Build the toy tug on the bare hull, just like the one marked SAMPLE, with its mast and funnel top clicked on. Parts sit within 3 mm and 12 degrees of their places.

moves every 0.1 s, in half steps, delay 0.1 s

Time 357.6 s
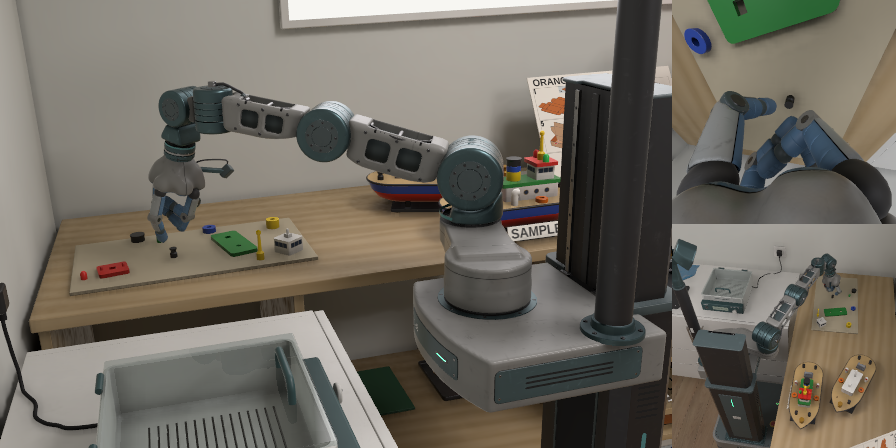C519 R410620612478597513449500414035t500473657i477500597m500527662r514500630e491567582

Rt500501500i501500507m500496497r499500502
R500492500497504501500t500505500i540500558m500492496r465500527
R498478499496510500500t500503499i547500560m500487494r468500526
R497472501494524499500t500509496i543500554m500480490r484500514
R498476499488540498500t500503499m500494497r499500501
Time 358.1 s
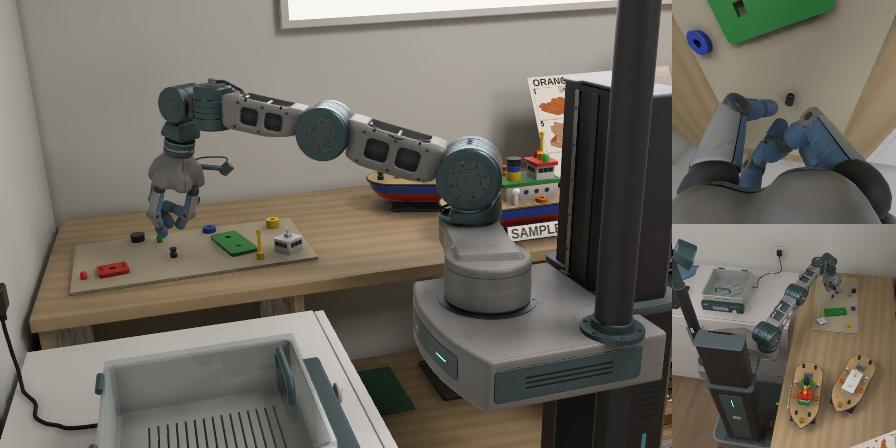C519 R410616612479597512444498417024t500477657i501500644m500520657r484500655e489565582

R497480501484554496500t500508497i500500501m500490495r509500495
R496484503483564493500t500496502i505500502m500508504r493500503
R496494500482562488500t500501499i495500498m500500501r501500499
R493504501481550480500t500496503i506500503m500509504r491500504
R495516502486532481500
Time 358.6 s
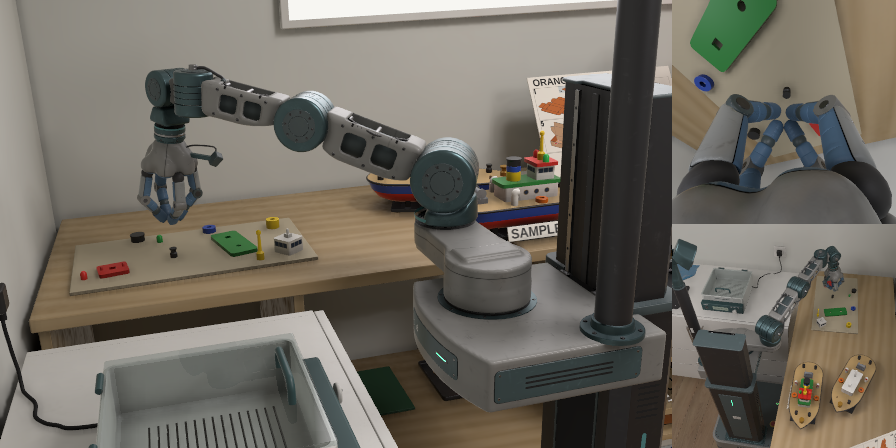C519 R409613612491599505410494456015t500481655i516500655m500515655r485500655e476561582

R496530498492516486500t500498502
R503528499498506492500
R501514503r499500500
R498504499
hold
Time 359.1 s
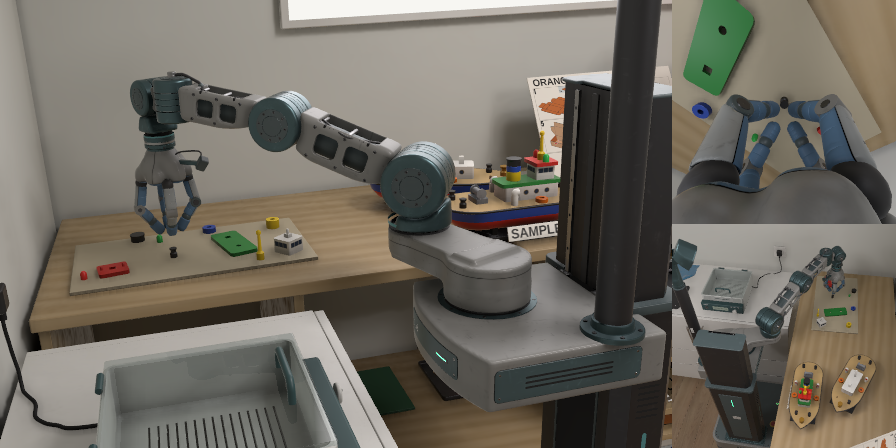C519 R409618612500600500406500467022t500479658i521500657m500520657r479500658e471561581

hold
hold
hold
R500514500
R502530501
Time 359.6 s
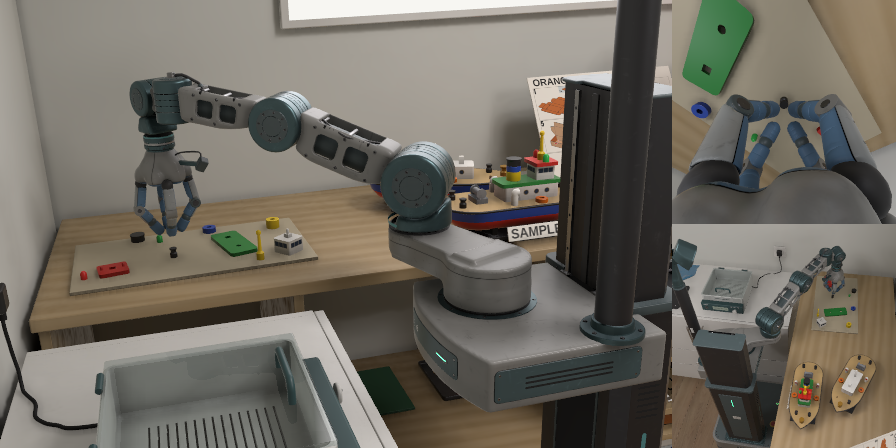C519 R409619612500600500406500467023t500479658i521500657m500520657r479500657e471562581

R502544501
R502548501
R500542500
R500530500
R500516500
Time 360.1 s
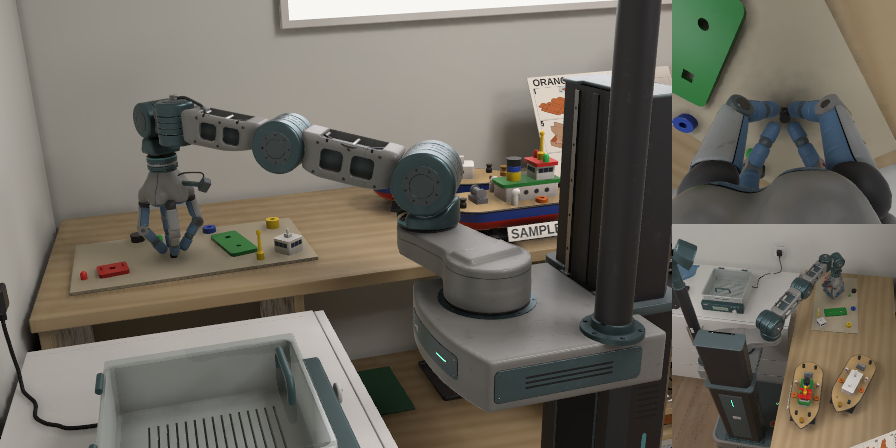C519 R409630612500600500406500466023t500479658i521500657m500520657r479500657e472573582

hold
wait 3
Rt500505500i496500500m500495500r505500500
hold
Rt500506500i496500500m500495500
Rt500506500i496500500m500495500r505500500
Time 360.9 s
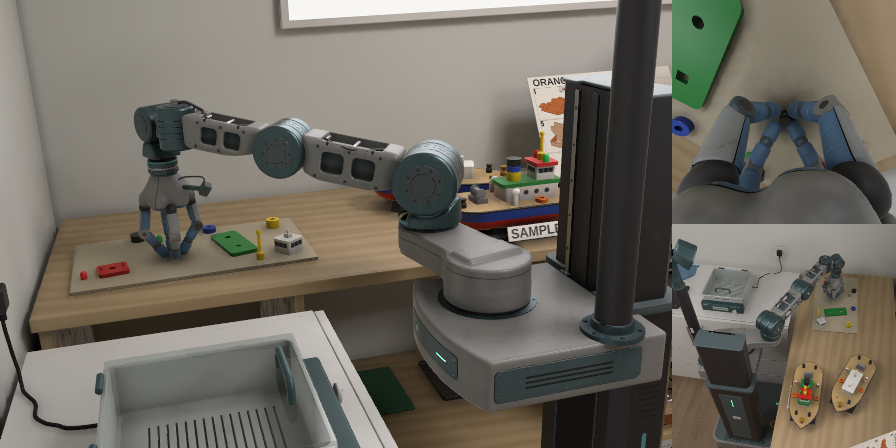C519 R409630612500600500406500467015t500483658i518500657m500517657r483500657e472574583

Rt500506500i496500500m500495500r505500500
Rt500501499i496500500m500499500r505500500
R500502500t500500499i501500500m500500499r503500500
Rt500505497i495500497m500493496r504500497
Rt500509496i491500495m500488494r508500495
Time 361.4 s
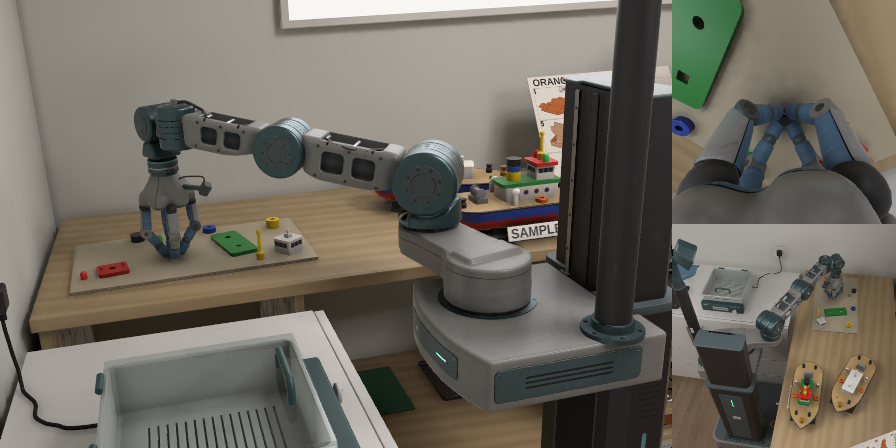C519 R409630612500600500406500467011t500485658i517500658m500516658r486500658e472574583

Rt500510496i488500494m500487494r510500494
Ri489500495
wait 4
Ri489500495m500487494r510500495
Ri489500494
Rt500509496i488500494r511500494
Rm500487493
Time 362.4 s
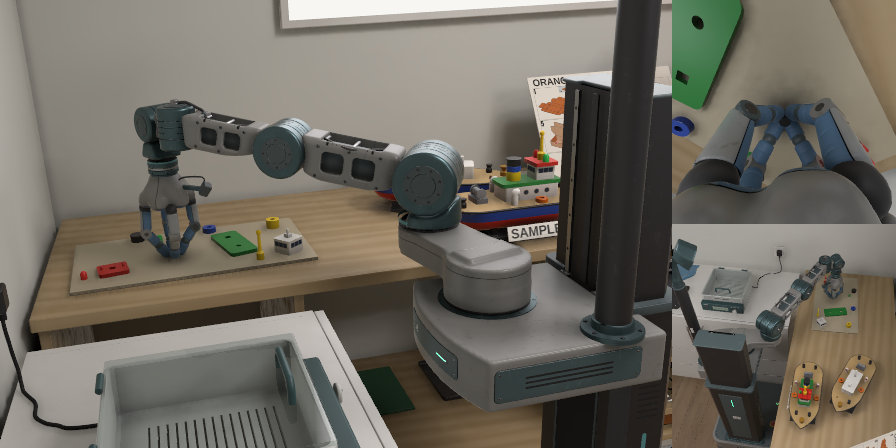C519 R409631612500600500406500467008t500487658i515500657m500514658r487500657e472574583

hold
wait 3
Re489504491
Re479504488
Re478498486
Re477498487
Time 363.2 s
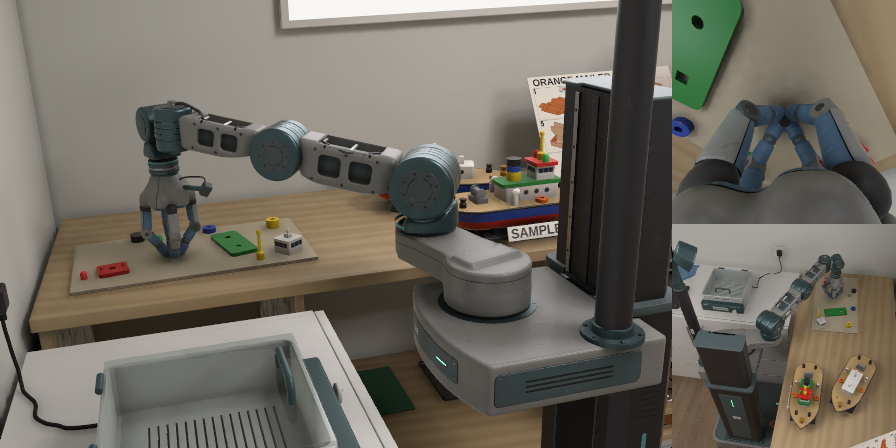C519 R409630612500600500406500467008t500487658i515500657m500514658r487500657e470574581

Re474502485
Re475500486
Re476498485
Re475498484
Re475498484
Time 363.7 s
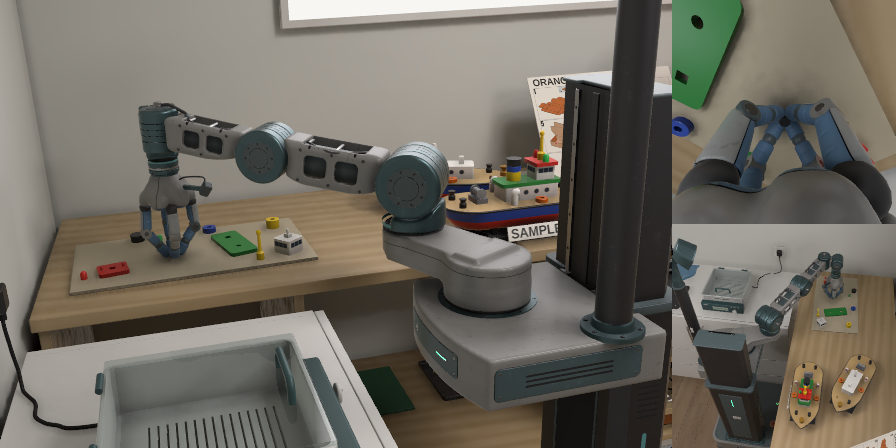C519 R409631612500600500406499467008t500487658i515500657m500514657r488500657e464575578

Re476500485
Re477498483
Re480496482
Re483498481
Re486500481
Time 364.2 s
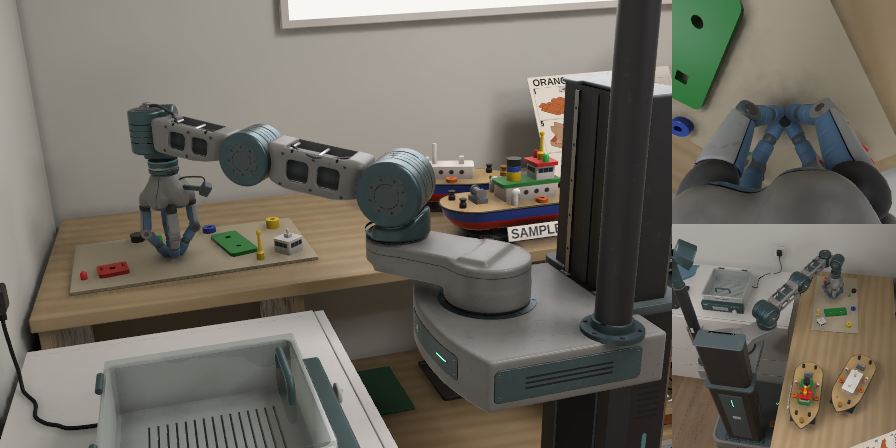C519 R409631612500600500406500467008t500487658i515500657m500514657r488500657e458574574

Re488500477
Re492500477
Re496500477
hold
Re502498483
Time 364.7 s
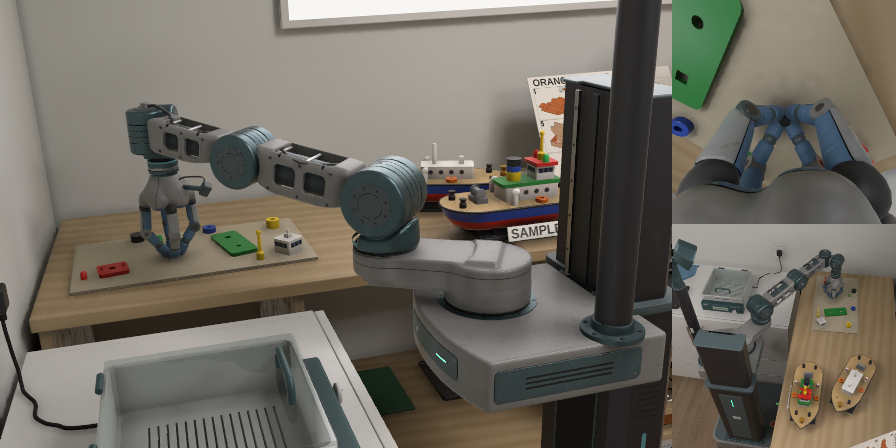C519 R409631612500600500406500467008t500487658i515500657m500514657r488500657e455574569

Re507500479
hold
Re507502488
Re509502489
Re513504489
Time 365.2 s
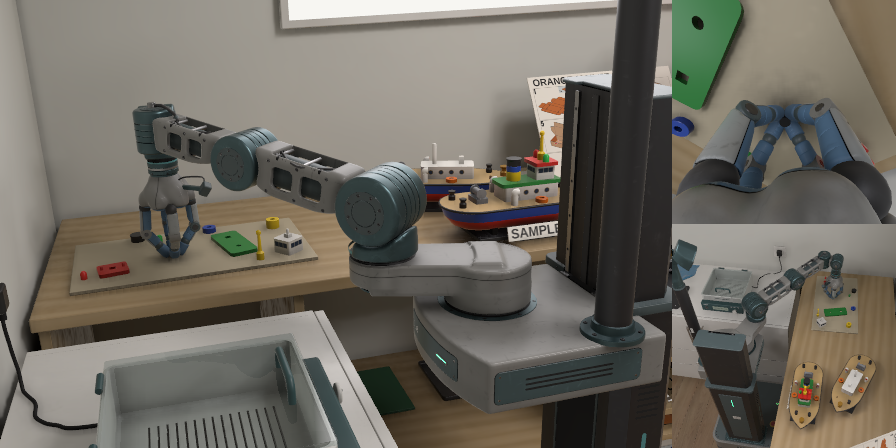C519 R409631612500600500406500467008t500487658i515500657m500514657r488500657e457574564

hold
Re515504494
R500498500
R506484501
R517468507499502502500
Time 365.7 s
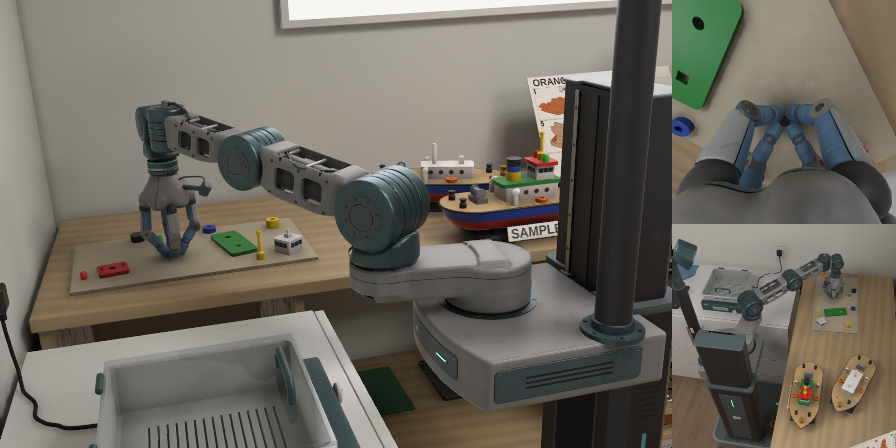C519 R409630612501600500406501467008t500487658i515500657m500514657r488500657e460572563

R546462516499508502500
R573464525500514500500
R596466533500522500500
R611468539501526498500
R619470541499530497500
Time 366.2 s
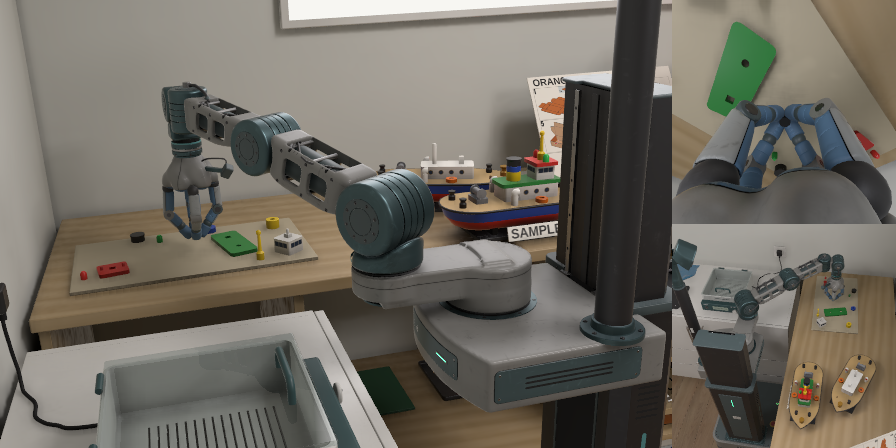C519 R426621618499600500402499479008t500487658i515500657m500514657r488500657e471565562

R619472541499534497500
R619474541501538498500
R621476542501538498500
R621476542498540499500
R621478542498542499500
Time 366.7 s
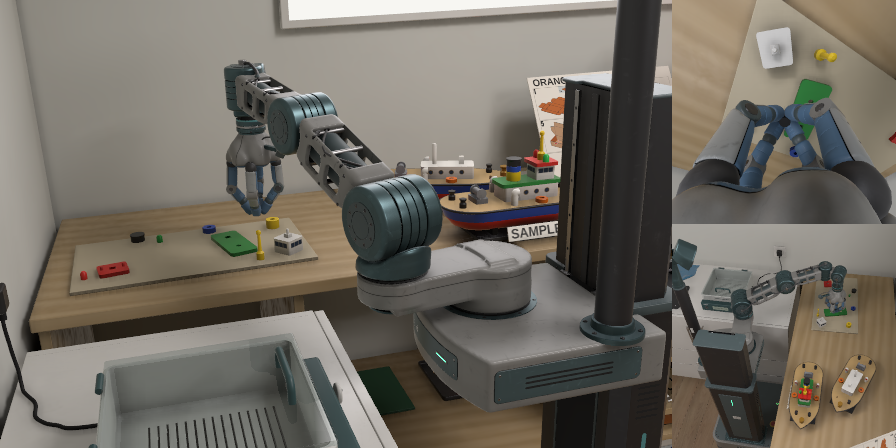C519 R455614628499600501400499507008t500487658i515500657m500514657r488500657e483559564

R621480542499542497500i488501494m501487494r510501495
R620480539499542497500
R621480542501544498500i488501494m501487494r510501495
R621482542500544500500i488501493m501487493r511501494
R621482542500544500500
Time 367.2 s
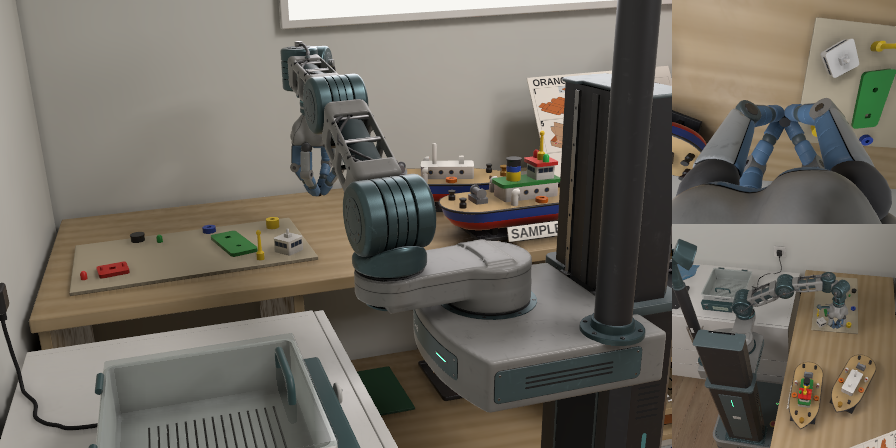C519 R491608640500600500413500549008t500487658i515500657m500514658r487500657e500552572

R621484542498544499500
R621486542499542497500i488501494m501487494r511501494
R619486541501540498500
R619486541500538500500
R621488542500538500500
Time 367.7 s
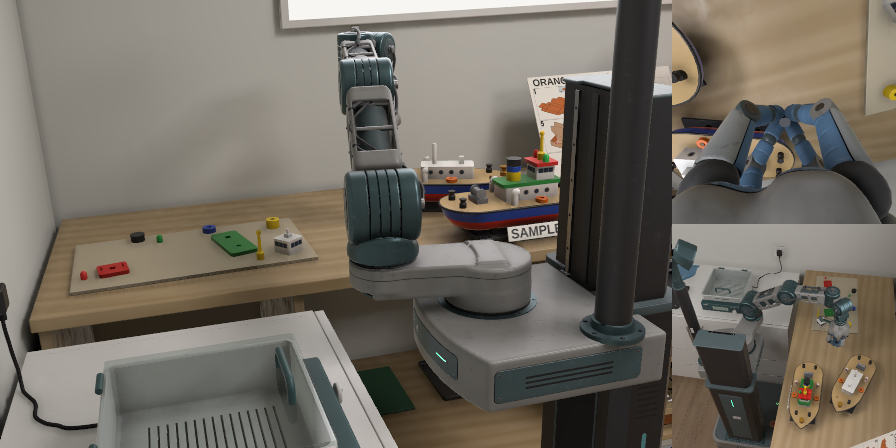C519 R520604650500600500436500576008t500487658i515500657m500514658r487500657e510547582

R621492542500536500500
R620492539500534500500
R622494540501532498500i488501494m501487493r511501494
R623498543503528499500i488501494m501487493r511501494
R621504542502526501500i488501494m501487493r511501494
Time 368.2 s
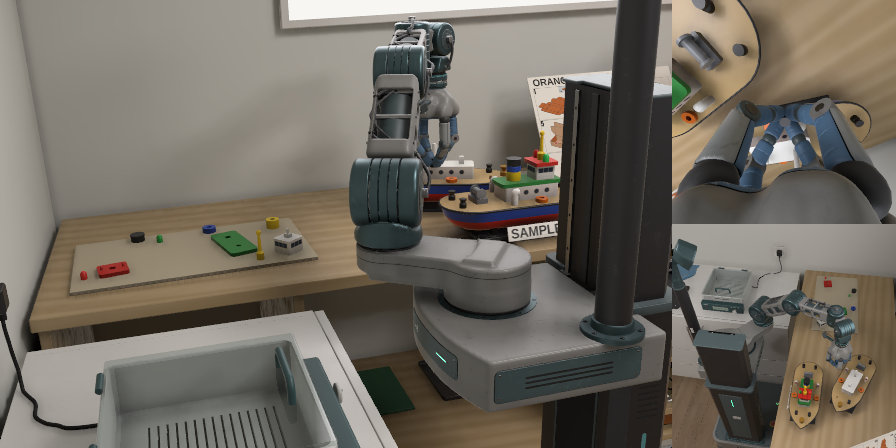C519 R552602661500600499464501593008t500487658i515500657m500514658r487500657e527544596

R617510540502526501500i488501493m501487493r511501494
R602520534502522501500i488501493m501487493r511501494
R581528527503516499500i488501493m501487493r511501494
R549532518501510498500i488501494m501487493r511501494
R523534508i488501494m501487493r511501494
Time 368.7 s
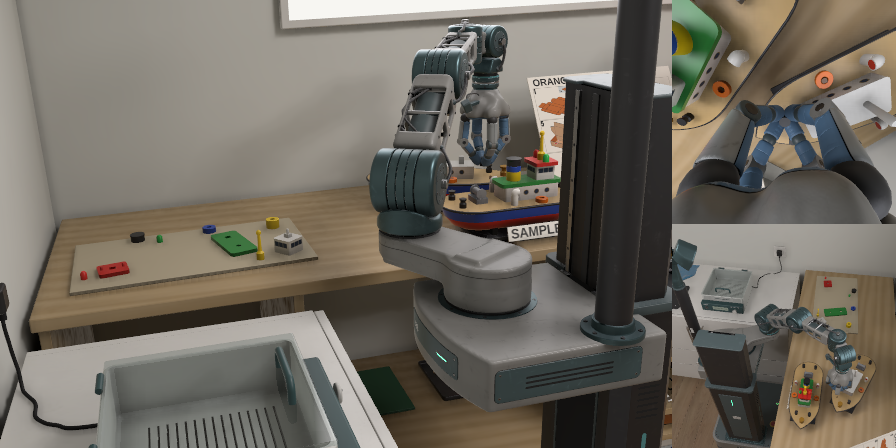C519 R581606671500600500484500599008t500487658i514500657m500514658r487500657e547549609

R505522503i488501494m501487493r511501494
Ri488501494m501487493r511501494
Ri488501494m501487493r511501494
Ri488501494m501487493r511501494
Ri488501494m501487494r511501494
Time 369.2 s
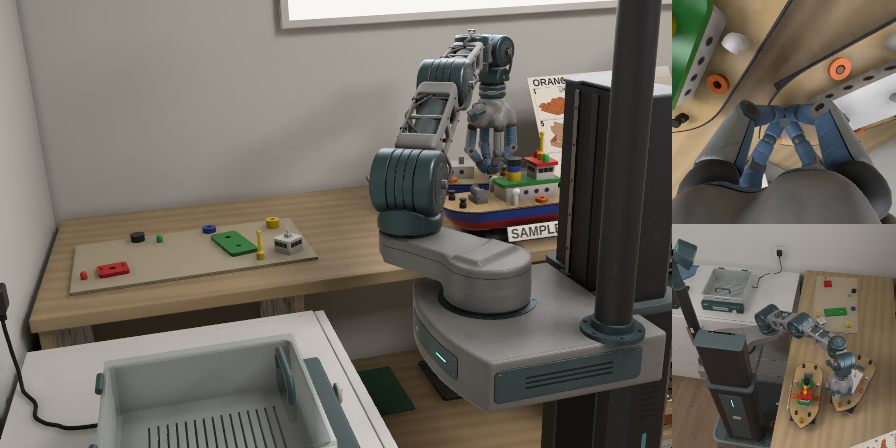C519 R584611672500600500486500599008t500487658i515500657m500514658r487500657e548553611

Ri488501494m501487494r511501494
Ri488501494m501487493r511501494
Ri488501494m501487493r511501494
Ri488502494m501487493r511502494
R502500501i488502494m501487493r511502494
R502502501i488502494m501487493r511502494
R502506501i488502494m501487493r511502494
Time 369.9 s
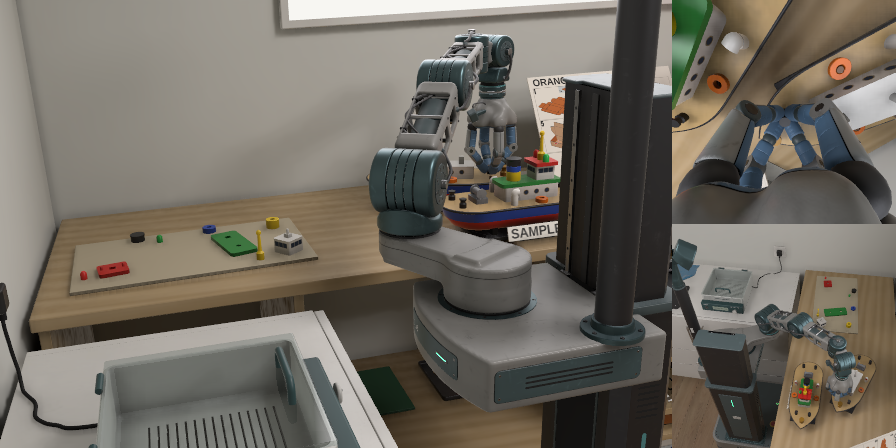C519 R584611672500600500486500599008t500487658i515500657m500514658r487500657e548554611

R500508500i488502493m501487493r511502494
R500510500i488502493m501487493r511502494
R500510500i488502494m501487493r511502494
R500510500i489502494m501487493r511502494
R499510502i488502494m501487493r511502494
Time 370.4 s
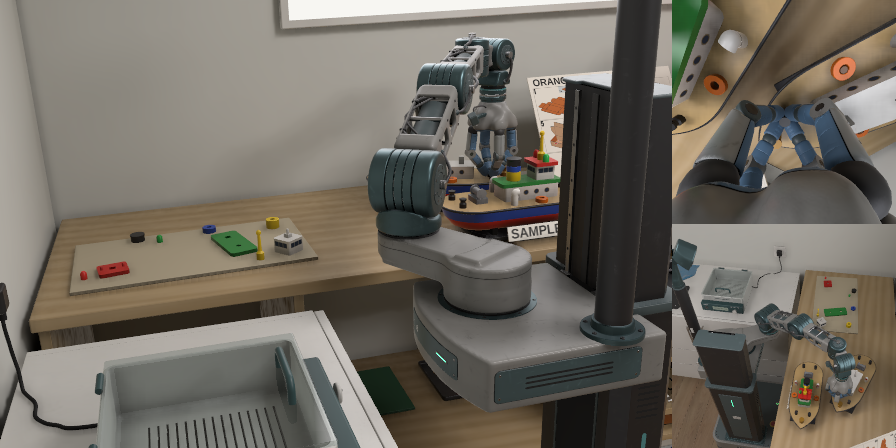C519 R584613672500600500486500599008t500487658i514500657m500514658r487500657e548556611

Ri488502494m501487494r511502494
Ri488502494m501487494r511502494
Ri488502494m501487494r511502494
Ri488502494m501487493r511502494
Rt500507497i491501496m501490495r508501496
Rt500502499i497500499m500497499r503500499
Rt500499500i501500500m500501500r499500500
